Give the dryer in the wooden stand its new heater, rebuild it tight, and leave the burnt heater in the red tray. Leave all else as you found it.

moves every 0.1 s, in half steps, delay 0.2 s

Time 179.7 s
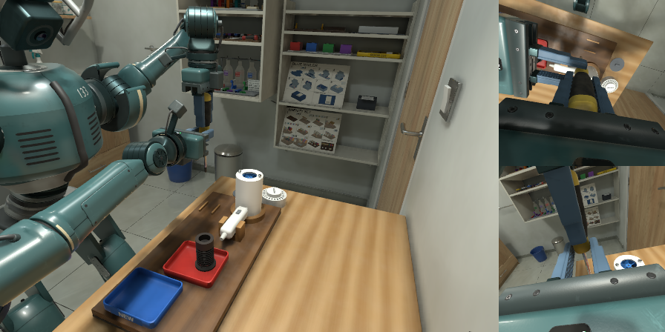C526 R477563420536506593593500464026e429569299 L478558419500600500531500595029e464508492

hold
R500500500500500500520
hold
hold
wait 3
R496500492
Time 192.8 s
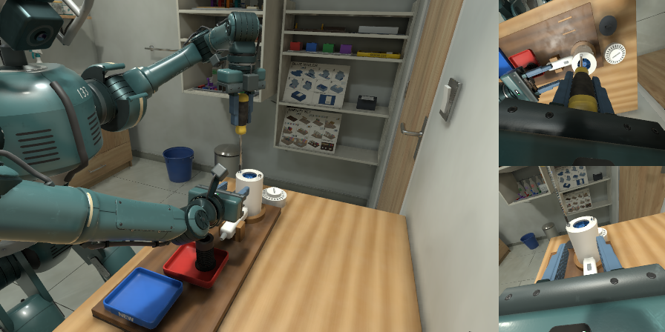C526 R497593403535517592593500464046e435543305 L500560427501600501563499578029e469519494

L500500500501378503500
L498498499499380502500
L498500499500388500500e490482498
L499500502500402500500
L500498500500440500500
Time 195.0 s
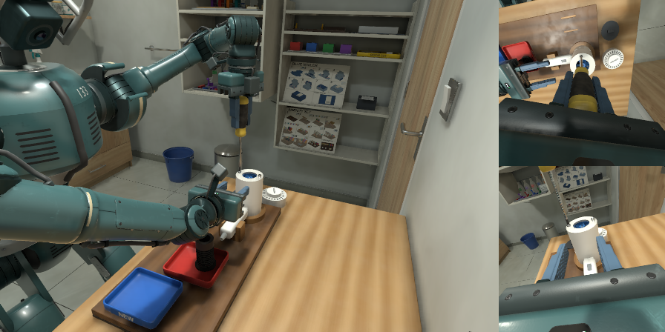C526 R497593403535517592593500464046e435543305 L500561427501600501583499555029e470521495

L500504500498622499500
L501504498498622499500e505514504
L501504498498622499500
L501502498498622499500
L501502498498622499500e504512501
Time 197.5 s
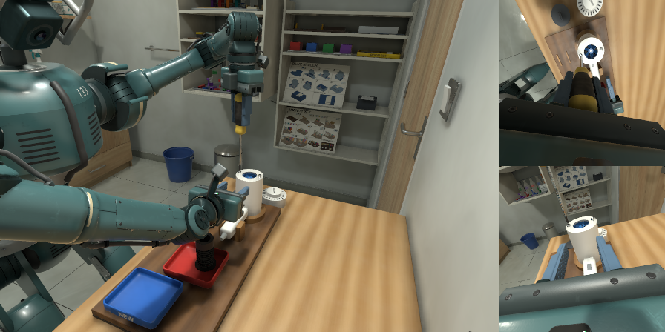C526 R497593403535517592593500464046e435543305 L500560427502600499584498446029e472524495

L500498500499380502500e492484499
L499500502500380500500
L499500502500378500500e492484499
L500500500500380500500
L500500500500378500500e492484497
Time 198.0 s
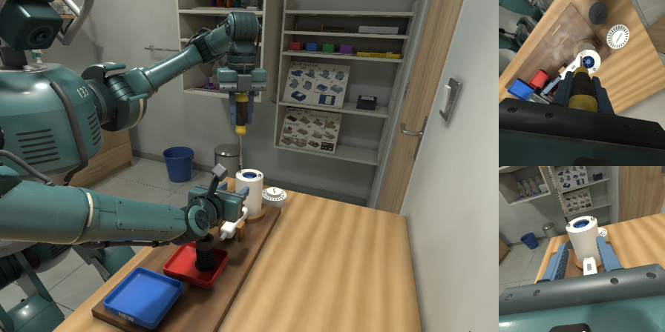C526 R497593403535517592593500465046e435543305 L500560427501600501591499542029e470520495

L500500500499378502500
L499498502499378502500e491482497
L499498502500380500500
L498500499500380500500e491482497
L498500499501386503500
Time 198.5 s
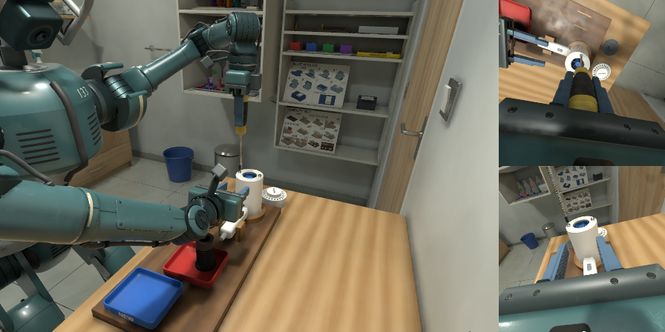C526 R497593403535517592593500464046e435543305 L500559427500600501502499600029e468516494

L500500500499402502500e491484497
L500500500500440500500
L500498500500478500500
L500498500500496500500
L500500500
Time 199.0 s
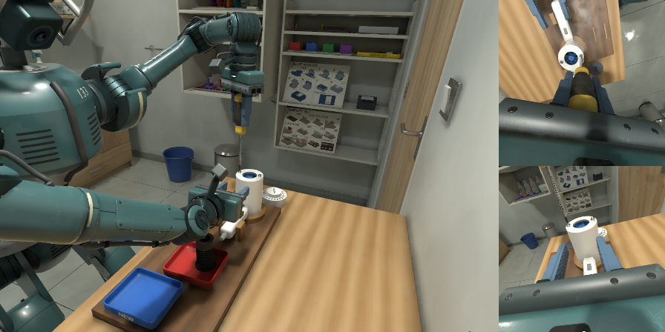C526 R497593403535517592593500464046e435544305 L500560427499600501437499578029e466512493

hold
hold
L500508500500506500500
L500516500500518500500
L502512501500550500500
L500504500500582500500
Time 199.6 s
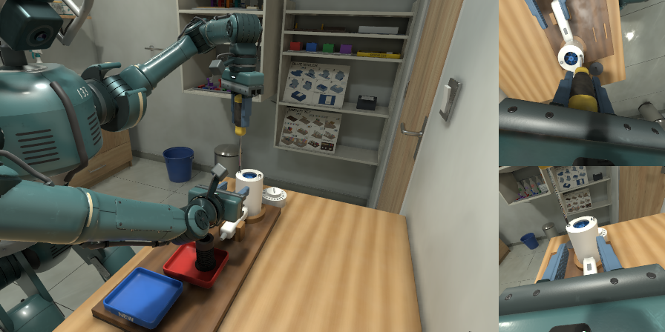C526 R497593403535517592593500464046e435544305 L500561427499600501442499581029e466513494

L502504501500606500500e508514503
L502504501500618500500
L502504501498622499500
L500504500498622499500e507516505
L501504498499624497500
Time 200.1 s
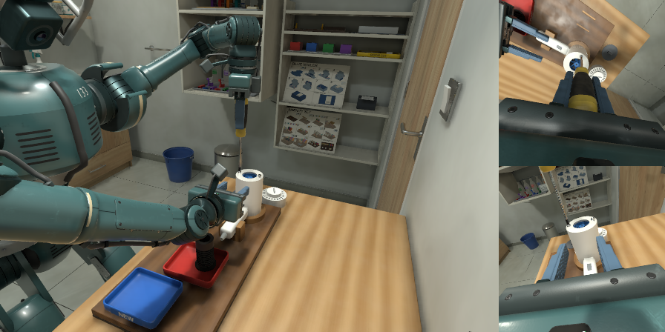C526 R497593403535517592593500464046e435544305 L500561427500600501530499595029e469518494

L501504498499624497500
L503504499500622500500e505514504
L503504499498620499500
L501504498498620499500
L501504498498622499500e506516502
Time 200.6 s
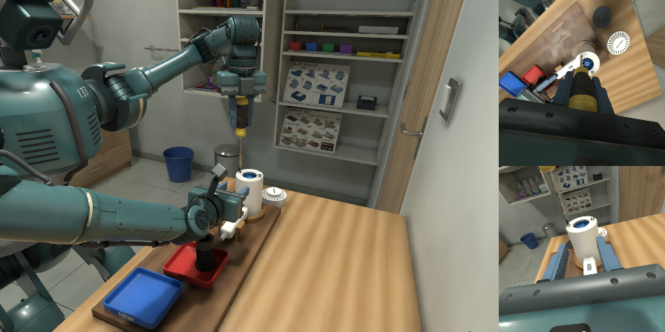C526 R497593403535517592593500464046e435544305 L500561427501600501599499514029e471521495

L501502498498624499500
L501502498498624499500
L500502500498622499500e506514502
L500502500498620499500
L498502499498622499500e504510501
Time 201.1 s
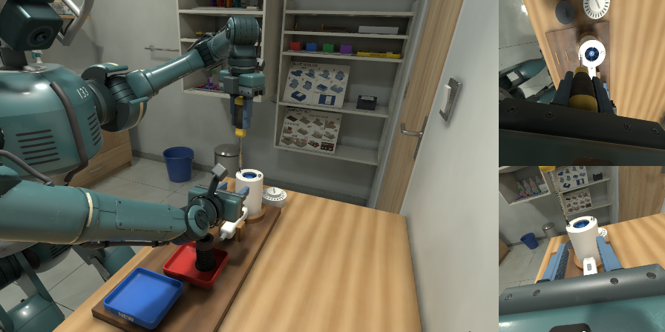C526 R497593403535517592593500464046e435543305 L500562427501600500556499417029e472525495

L498502499498622499500
L500502500500622500500
L500502500500620500500e505510498
L500502500500612500500
L500500500500598500500
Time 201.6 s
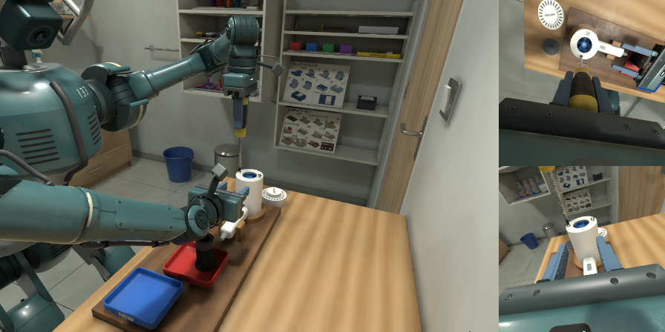C526 R497593403535517592593500464046e435544305 L500562427500600499450499414029e474528495

L500494500500556500500
L500486500500506500500
L500488500500454500500e494482500
L500494500500416500500
L500498500500394500500
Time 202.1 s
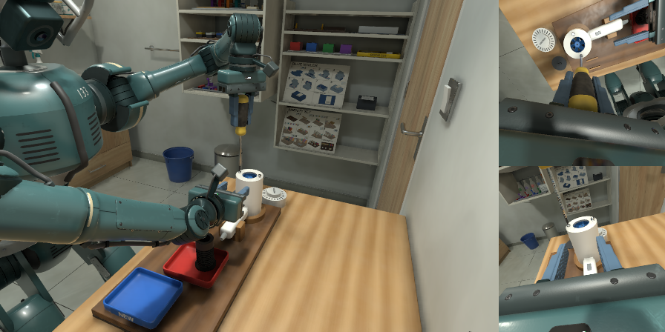C526 R497593403535517592593500464046e435543305 L500560427499600499427499432029e474528494

L500500500500384500500
L501500498500380500500e493486502
L501500498500378500500
L500498500500378500500
L500500500499378502500e493486502
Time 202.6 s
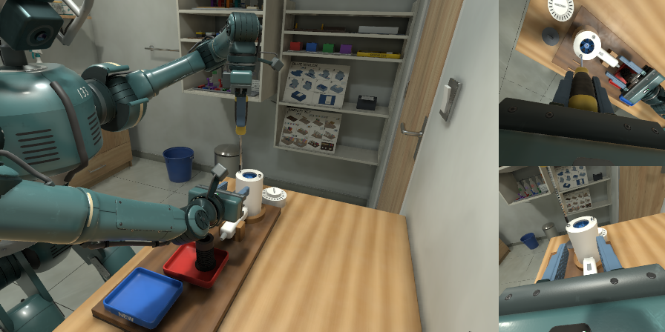C526 R497593403535517592593500464046e435543305 L500560427501600499522499402029e473525495

L500500500499378502500
L500500500502380501500e491482501
L499500502502380501500
L500498500500380500500
L500500500499378502500e491484501
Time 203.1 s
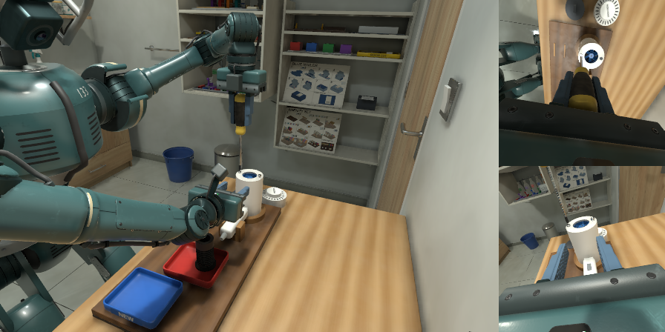C526 R497593403535517592593500464046e435544305 L500560427502600500599499488029e471521495

L501500503499380502500
L502498501500380500500
L500500500500378500500e492484497
L498500499502380501500
L497500501500380500500
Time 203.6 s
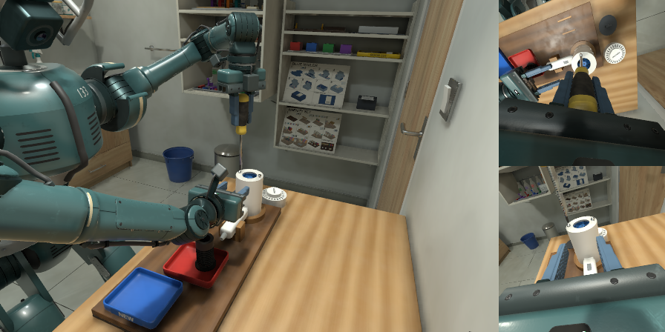C526 R497593403535517592593500464046e435543305 L500560427501600501563499578029e469518494

L500500500500378500500e490482498
L500500500499378502500
L500498500499386502500e489480496
L500500500500402500500
L500498500500440500500
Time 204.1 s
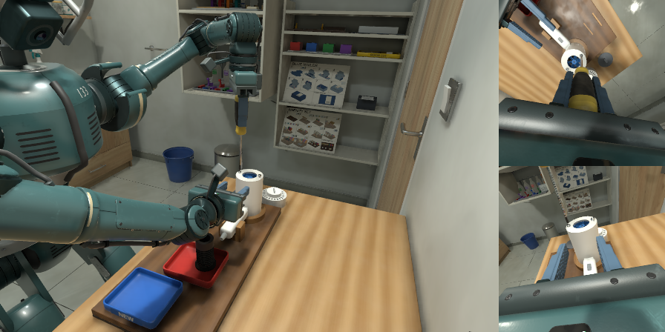C526 R497593403535517592593500464046e435543305 L500560427499600501460499592029e467513494

L498500499500478500500
L500500500500496500500
hold
hold
hold
hold
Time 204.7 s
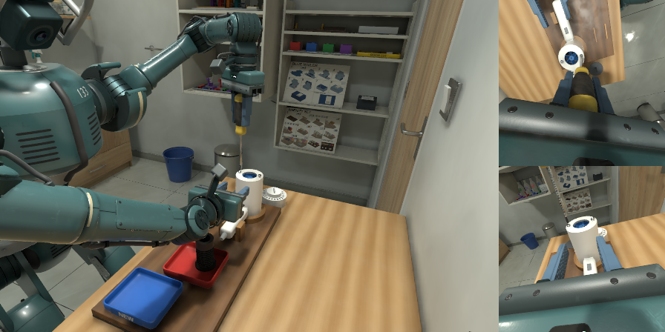C526 R497593403535517592593500464046e435543305 L500560427499600501437499578029e466512493

L499500502499502502500
L499506502497506501500
L500512500497516501500
L500510500500548500500
L500504500500584500500e507510498
L500502500500606500500
L500502500500616500500
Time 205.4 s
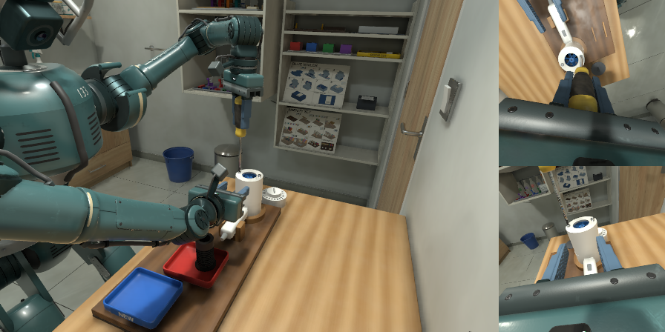C526 R497593403535517592593500464046e435544305 L500561427499600500459499591029e467515494

L500502500500620500500e510514502
L499502502500620500500
L499502502501620498500e506512500
L501502503501622498500
L502502501501622498500
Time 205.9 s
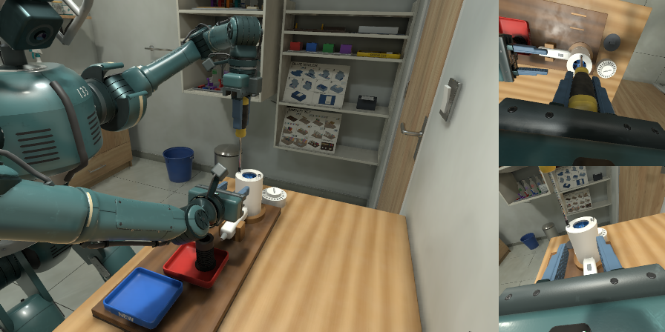C526 R497593403535517592593500464046e435544305 L500561427500600501561499580029e469519495

L502502501503620499500e507510498
L502502501503622499500
L502500501501622498500
L501500503501620498500e504510501
L502500501501620498500
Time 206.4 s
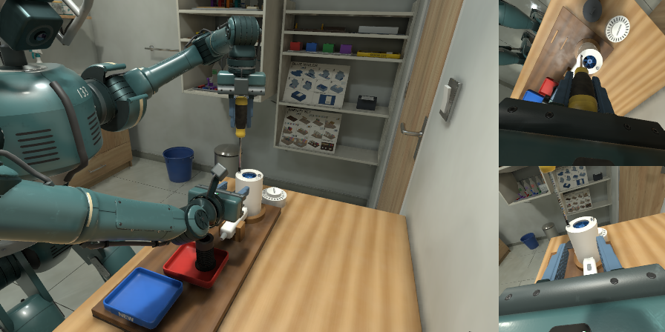C526 R497593403535517592593500464046e435543305 L500562427501600500595499469029e471523495

L500500500501620496500
L500500500501620498500e504510501
L500500500501620498500
L502500501499622497500
L502500501499622497500e504512501
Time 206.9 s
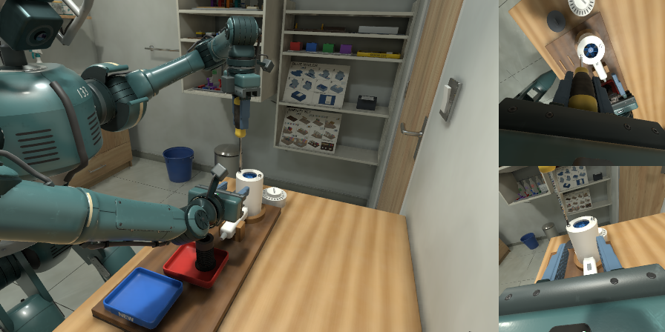C526 R497593403535517592593500464046e435543305 L500562427501600499525499403029e473526495

L500500500499618497500
L500500500499614497500
L500500500501596498500e503504499
L501492498499552497500
L501484498499508497500
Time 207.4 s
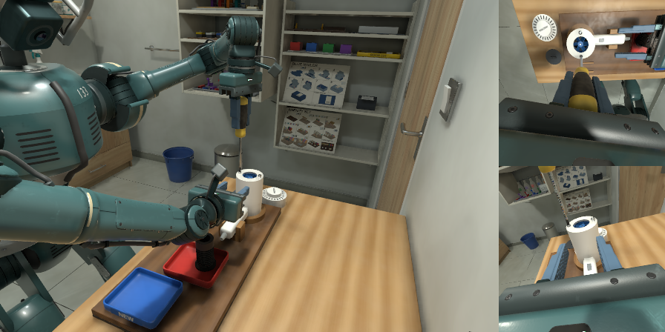C526 R497593403535517592593500464046e435543305 L500562427500600498427499432029e474529495

L500488500500468500500
L500496500500440500500
L500500500500412500500
L500500500499392502500e494486500
L500500500499380502500
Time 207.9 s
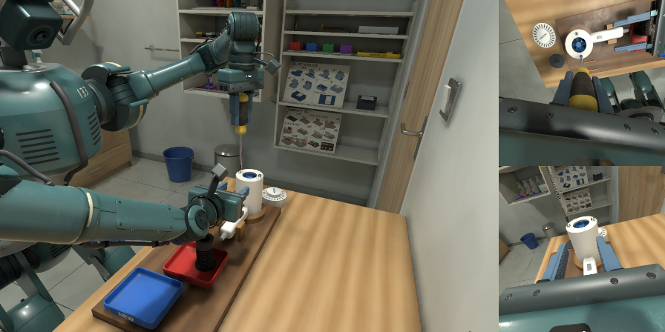C526 R498593403535517592593500464046e435543305 L500560427501600498439499421029e473528495

L502498501502378501500
L500500500502378501500e494484498
L500500500500380500500
L500498500500380500500
L499500502499378502500e494484498
